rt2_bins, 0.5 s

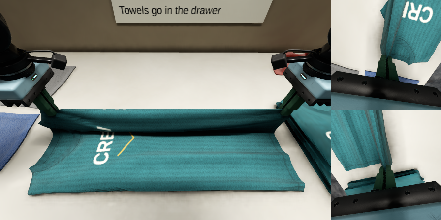R 498 -316 909, 2 0 -100, 100 0 2, 3. L 497 301 909, 3 0 -100, -100 1 -3, 3. Base. Head 0 48. Camera 222 0 1213, 67 0 -74, 0 -100 0

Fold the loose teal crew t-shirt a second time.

0 162 128 95 128 155 128 255 162 128 96 129 156 128 255 128 128 128 128 128
